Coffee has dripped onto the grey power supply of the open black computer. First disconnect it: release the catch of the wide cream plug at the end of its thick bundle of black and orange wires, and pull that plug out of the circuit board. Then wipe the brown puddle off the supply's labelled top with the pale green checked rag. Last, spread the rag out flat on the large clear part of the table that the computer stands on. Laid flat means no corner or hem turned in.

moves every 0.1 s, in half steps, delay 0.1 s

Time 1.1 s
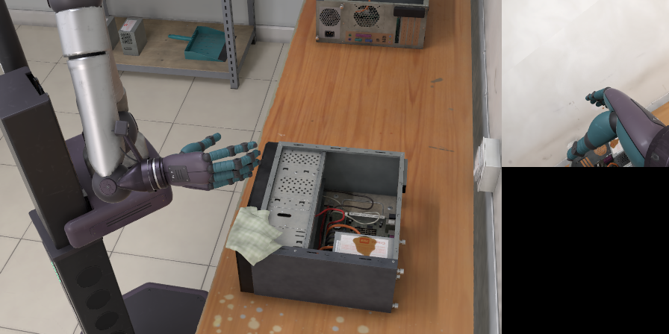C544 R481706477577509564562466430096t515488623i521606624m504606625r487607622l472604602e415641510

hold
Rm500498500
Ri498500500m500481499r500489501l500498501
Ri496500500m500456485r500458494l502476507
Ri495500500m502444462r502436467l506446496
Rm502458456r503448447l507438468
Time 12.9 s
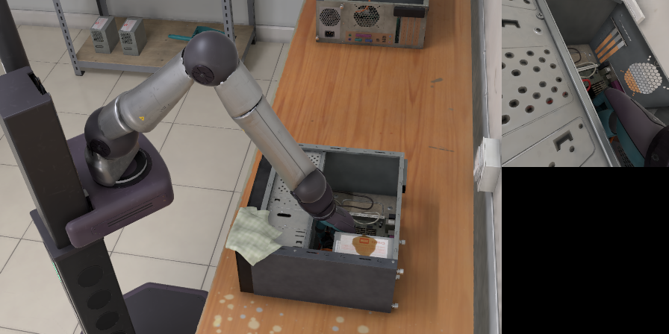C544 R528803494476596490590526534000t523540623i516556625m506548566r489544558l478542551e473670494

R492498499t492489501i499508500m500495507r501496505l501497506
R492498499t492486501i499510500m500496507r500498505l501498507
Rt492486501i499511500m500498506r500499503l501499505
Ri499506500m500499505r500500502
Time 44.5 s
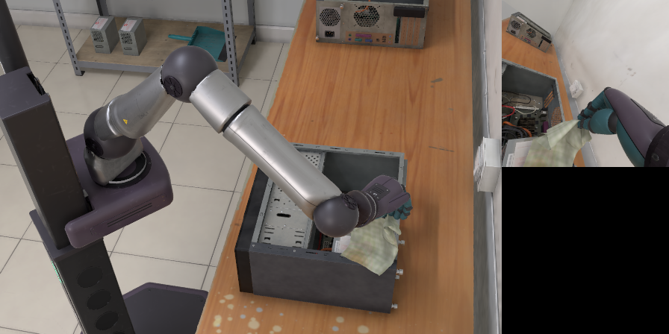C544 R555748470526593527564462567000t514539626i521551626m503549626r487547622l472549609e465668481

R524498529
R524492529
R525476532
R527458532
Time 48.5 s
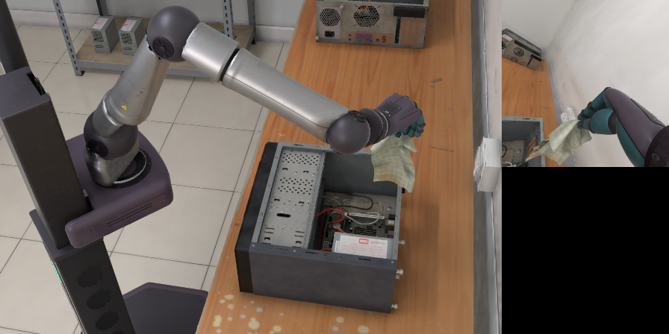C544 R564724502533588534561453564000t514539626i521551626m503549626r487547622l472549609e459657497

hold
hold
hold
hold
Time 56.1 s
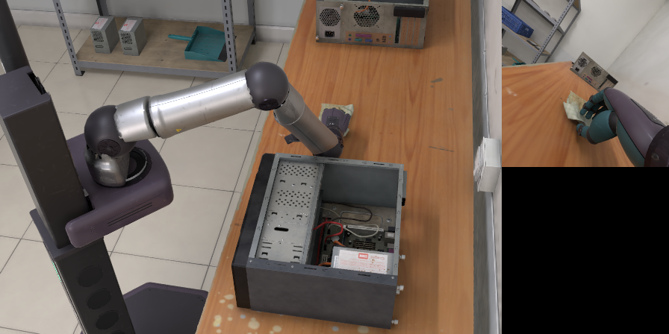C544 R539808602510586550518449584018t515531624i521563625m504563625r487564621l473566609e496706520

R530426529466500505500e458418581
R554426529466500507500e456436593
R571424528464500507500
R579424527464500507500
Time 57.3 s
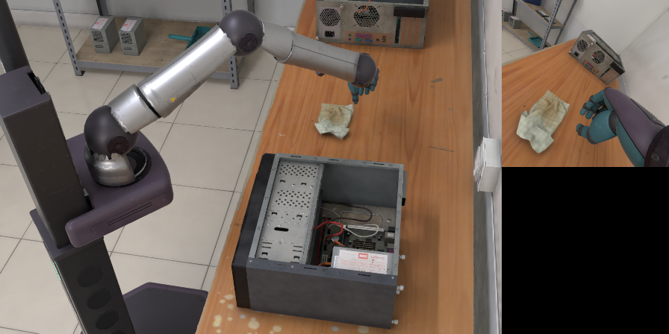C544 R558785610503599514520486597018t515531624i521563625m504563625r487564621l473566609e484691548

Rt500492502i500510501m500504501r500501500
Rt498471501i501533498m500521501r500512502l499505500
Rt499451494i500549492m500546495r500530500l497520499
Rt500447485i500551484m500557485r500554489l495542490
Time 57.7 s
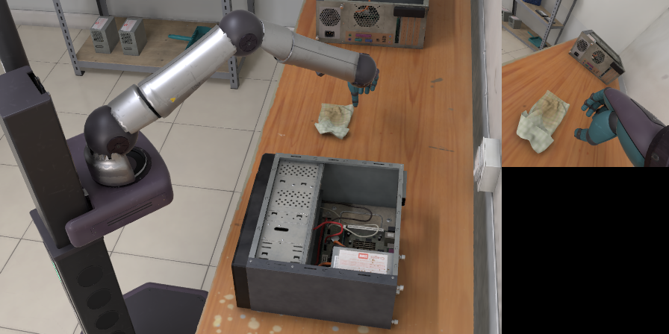C544 R558785610503599514520486597050t514514626i521584626m504575627r487570623l472569609e484691548

Rt501459481r500551484l497546482
Rt498478486i500519488l500535479
Rt501492493m500510493l501519482
Rt501497497r500507495l501509490
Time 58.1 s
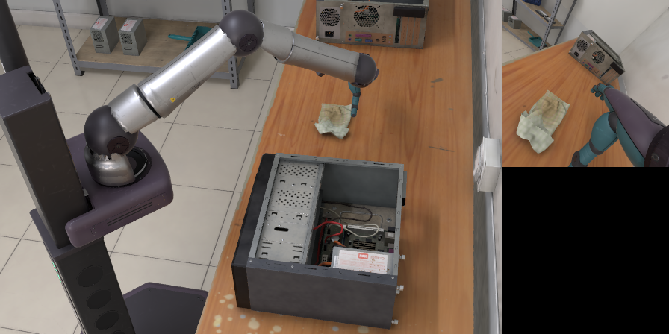C544 R558785610503599514520486597096t514465609i521627609m504626612r487626608l469618591e484691548

R498500499t502503502i500494505m500494505r500495505l502493507
R492506504497500501500t500512509i500488510m500488510r500489509l502488511
R485514507494500500500t500512509i500488509l502489510
R479518512491500501500t500511507i500487508m500488508r500487508l501489508
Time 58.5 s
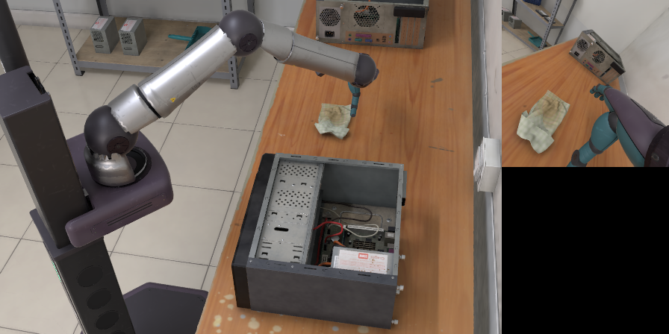C544 R557786611502599513520487597096t515471613i521621614m504621617r487621613l471613596e484692549

R478520516491500501500t500506504i500488508m500488508r500487507l501490507
R478520516490500503500t500504502i500490507m500488506r500488505l500490506
R478522516490500503500t500503502i500489505m500487503r500489503l500492505
R478520516491500501500t500505503i500486503m500487501r500488501l500494503
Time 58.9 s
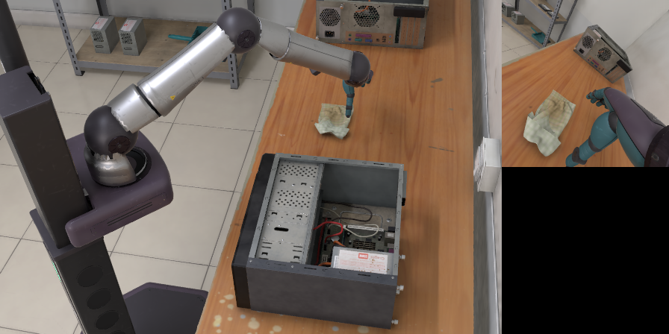C544 R554790613501600507521492598096t515480619i521608623m504607625r487606621l472601604e483692552

R478520514491500501500t500508504m500488500r500487500l500497502
R476520513491500501500t500510504i500487500m500488500r500488500l500495502
R476520513491500501500t500512503i500489500m500488500r500488500l500492503
R478520516491500501500t500510502i500489500m500488500r500488500l501489503
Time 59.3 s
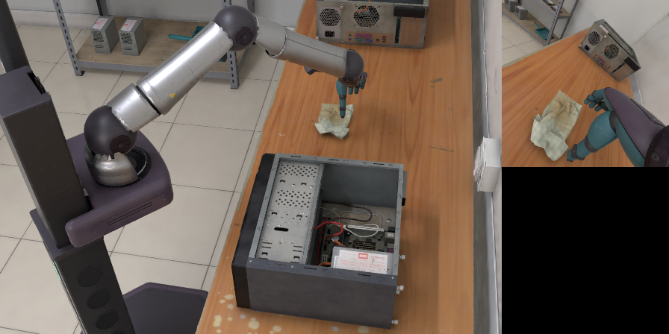C544 R550794616500600502521498598087t515489623i521592626m504591625r487590622l472594607e481693556

R478520516491500501500t500514501i500488500m500488500r500488500l500488501
R480520514490500503500t500513500i500489500m500488500r500488500
R478520514490500503500t500512500i500488500m500488500r500488500
R478520514491500501500t500511500i500488500m500488500r500488500l500494499
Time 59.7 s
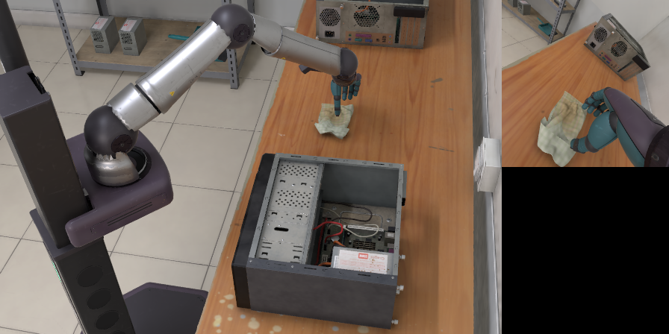C544 R547797618499600497521504598057t515505624i521577626m504576625r487575622l473579610e479694560

R478520516489500501500t500512500i500487500m500488500r500488500l500490500
R478520514489500501500t500512500i500489500m500495500r500495500l500489500
R478520514491500501500t500512500i500494500m500494500r500495500l500489500
R485514507t500512500i500496500l500495500
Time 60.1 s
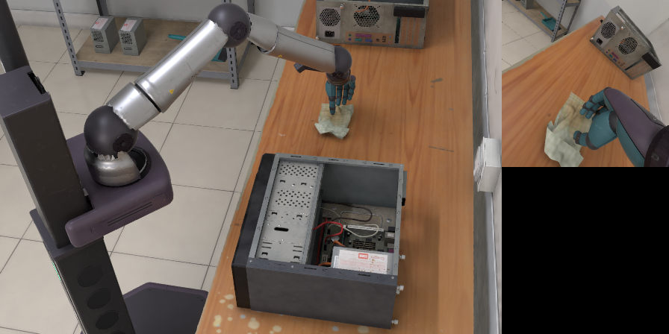C544 R543801621498600490521510597030t515518624i521563626m504564626r487563622l472569610e477696565

R492506504497500501500t500512500l500496500
Rt500504499i500497499m500498499
Rt501516495i499491497m500495498
Rt500504499i500498499m500499499
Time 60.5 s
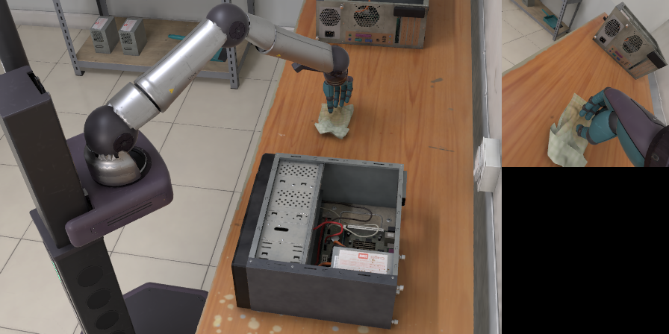C544 R542802622498599489521512597015t515530624i521559625m504560625r487561622l472564610e476698567

R498502499t500508498i500499499r500501500l500501500
R501518504t499495502i500507501m500504501
R501536511503500499500e507536511
R501548509t500495502i500504501r500501500
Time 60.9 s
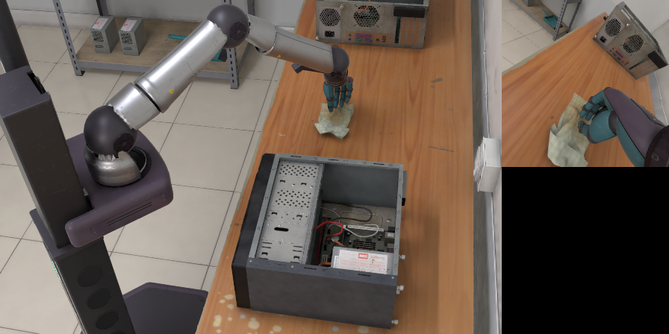C544 R542804622497599489521512597009t515535623i521559624m504560625r487562622l472564610e476698567

R500544506
R500528500
hold
hold
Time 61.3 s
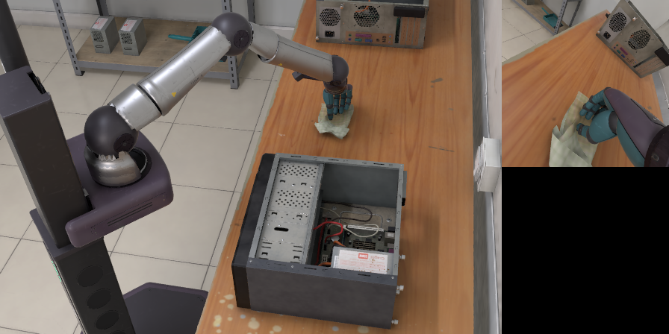C544 R542811624498599489521511597014t515532624i521561625m504562625r487563622l472564610e477704568

hold
Ri500501501
hold
R499500496t500497500i500506501m500504500r500503500l500504500
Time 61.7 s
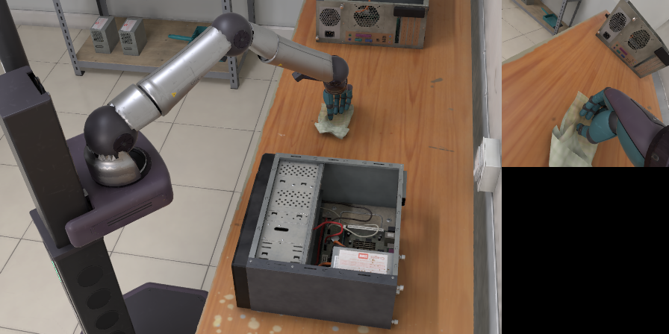C544 R542811624498599490521511597014t515532624i521561625m504562625r487563622l472564610e478705568

R499500491503500499500i500507500
R498500489504500499500t500493500i500511500m500507500r500507500l500507500
R496500486506500500500i500511500
R496500486506500500500t500493500i500513500m500507500r500507500l500507500
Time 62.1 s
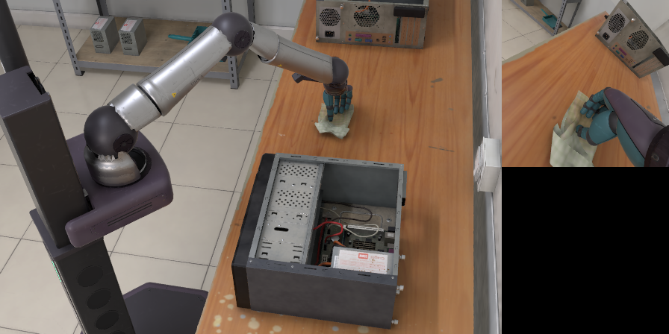C544 R542811623498600491521509597025t515527624i521567625m504567625r487567622l472570610e478704567

R496500488t500495500i501511500m500506500
R496500486503500499500t500493500i501512500m500508500r500507500l500506500
R496500488503500499500
R496500488t500493500i500510500m500509500r500507500l500507500
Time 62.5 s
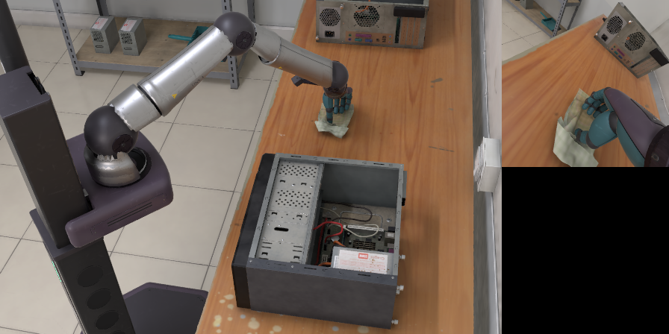C544 R541811621499600494521506598042t515520624i521579625m504575625r487575622l472577610e479702565

R496500488m500507500
R496500486502500501500t500493500i500509500m500510500r500507500l501506500
R496500486m500508500l500504499
R496500486t500492500i500508499m500511500r500507500l501504500
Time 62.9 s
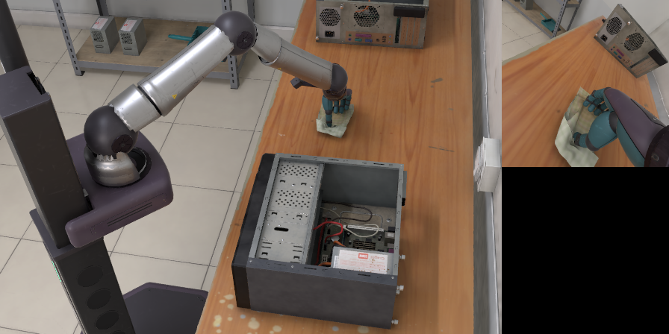C544 R541811619499600495521505598058t515513624i521589625m504584625r487582622l472584610e480701563

R498500489
R498500489t500493500i500503500m500511500r500507500l500506499
R496500488501500498500t500495500i500498501
R496500488t500493500i500500501m500510500r500507500l499507497
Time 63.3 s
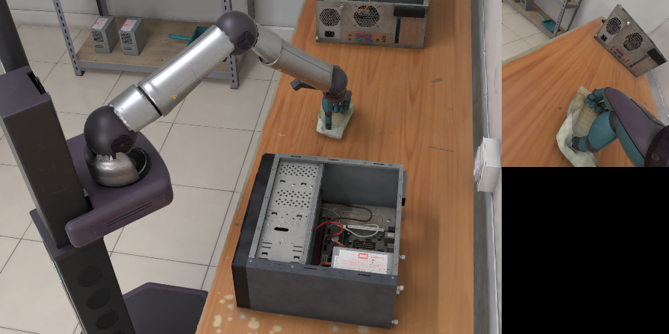C544 R541811617499600496521505598074t515505624i521595624m504594624r487590622l473590609e481700562

R496500488i500500501l500505498
R498500489502500501500t500493500i500504500m500509500r500506500l500507497
R498500489i500503500m500506500l500504498
R496502486t500493500i500506500m500508500r500507500l500505498
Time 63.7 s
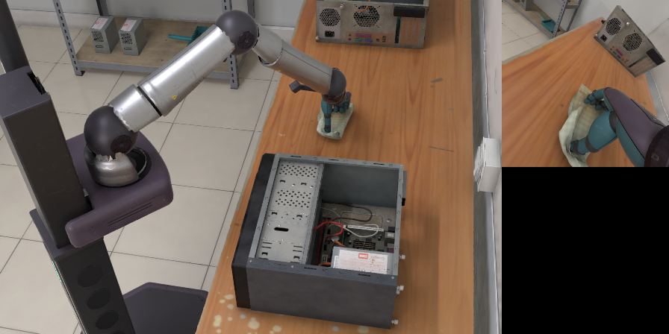C544 R540811616500600497521503598087t515498624i521596625m504603624r487596622l472597606e481698560

R496502488
R496502486t500494499i500506499m500507500r500507500l500505497
R496504488500500500500m500504500
R496504486502500501500t501494498i500506498m500506499r501506498l500506497
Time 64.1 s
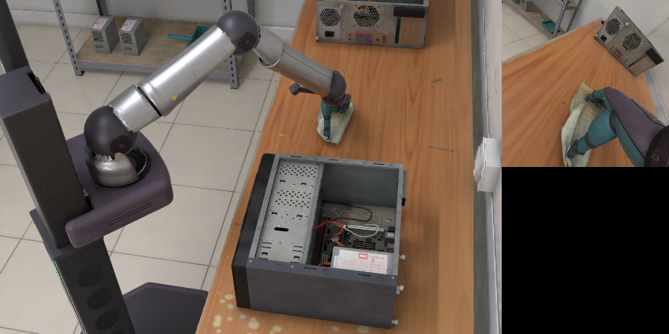C544 R540811614500600497521503598096t515491624i521603625m504610624r487604622l472602603e482697558

R496506488
R498506487t500493496i500507497m500506497r500507497l500506496
R498506489500500500500t500494497
R496506486t500492496i500507496m500505495r500507496l500506495
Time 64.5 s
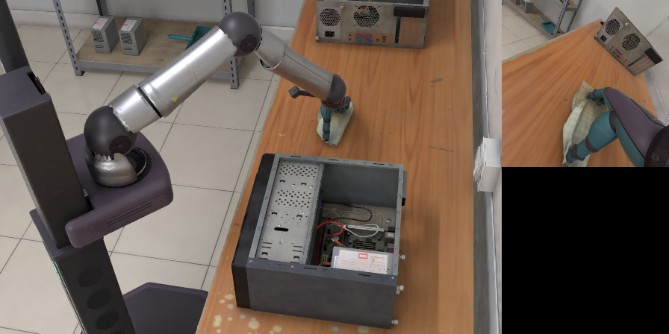C544 R540812612499600498521502598096t515485621i521610622m504617622r488611620l472608600e483697556

R496506486
R496506486502500501500t500495497i500507495m500505494r500507495l500507495
R498506489t499495496l500504497
R498506489t501493496i499507494m500504496r500507495l499506495
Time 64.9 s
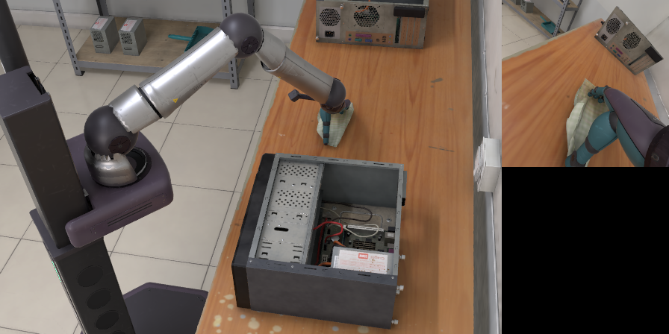C544 R539813610500600499521501598096t515478618i522616618m504621617r488617616l472614595e484697555

R498506489t499494496m500501499
R496506488t500492494i500507495m500503497r500507494l498506494
R496506488l499504496
R496506488t500494494i500506495m500506494r500507494l499505494
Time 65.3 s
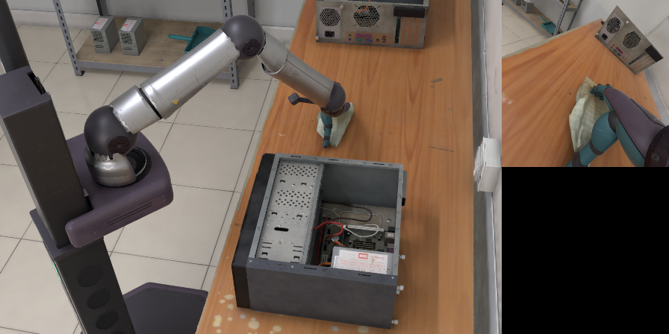C544 R539814609499600499521501598096t515470613i521623612m504625613r487624610l471620590e485697553

R496506488t500496496m500505495
R498506489t500497497i500503497m500504496
Rm500501499
Rm500499501l500501499
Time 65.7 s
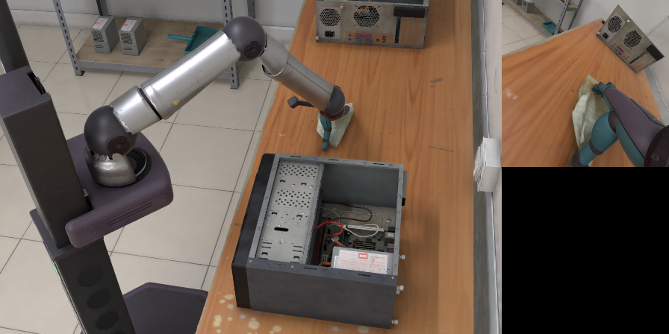C544 R538816607499600499521501598096t515464607i521629607m504632607r487631605l470624584e485697552

Rt500500499
hold
hold
hold
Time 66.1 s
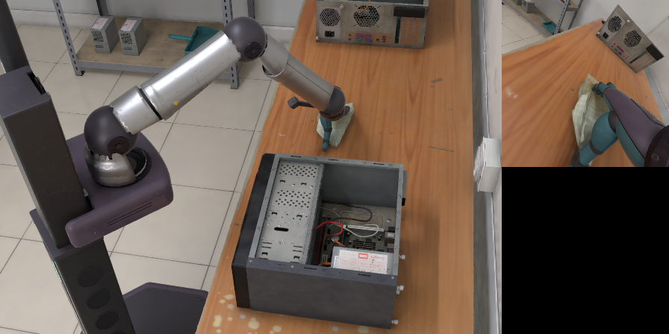C544 R538816607499600500521501598096t515464606i521630607m504631608r487631605l469625583e485698551

Rm500498501
hold
R499500497
hold
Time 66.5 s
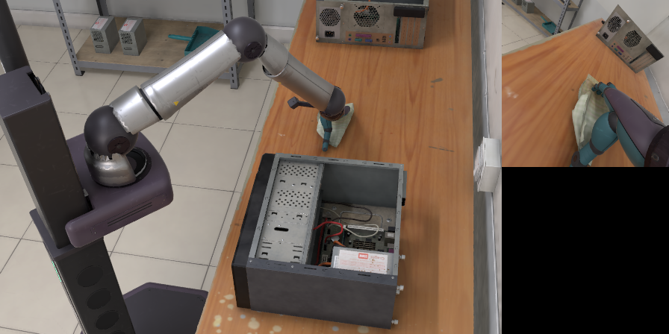C544 R538816607499600500521501598096t515464606i521630607m504631608r487631605l469625583e485698551

hold
R501474498e489484509
R503448497t500504504i500494505m500493506r500494505l502495506e480466508
R516422497503500497500t500512510i500488510m500488510r500488510l502490511e481456500
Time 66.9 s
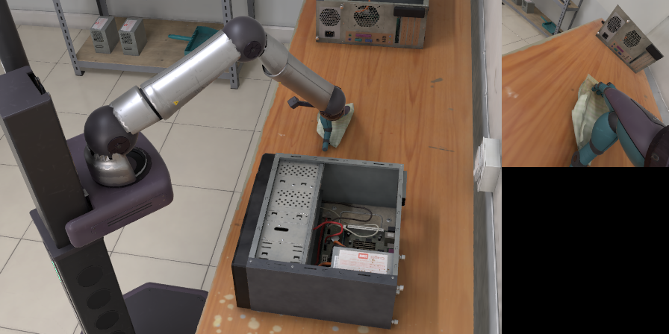C544 R539814606499600499521501598096t515464606i521630607m504630608r487631605l469625584e485697551

R529414495510500497500i500488510m500488510r500488510l502489511e487462487
R548414495514500496500t500509507i500487509m500488509r500488509l501489510e499476478
R559416495516500497500t500506504i500486509m500488508r500487508l501489509
R564416492518500498500i500487507m500487506r500487506l500490507
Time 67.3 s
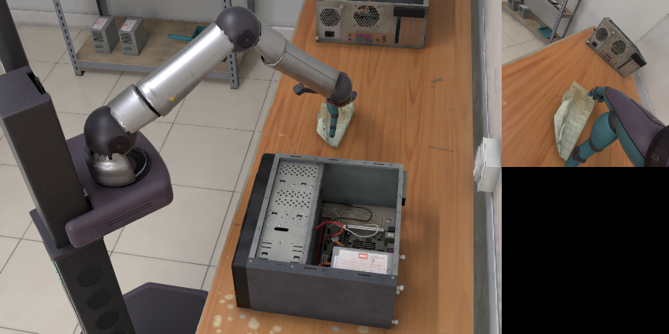C544 R544800606501600505521495598096t515476616i521615619m504615620r487616616l472612597e483690550

R561422494516500497500t500504502i500487505m500487504r500487504l500490506
R544444494511500498500t500505502i500488502m500488501r500488501l500491505
R522470497t500508504i500491501m500487500r500487500
Rt500508504i500488500m500488500r500488500
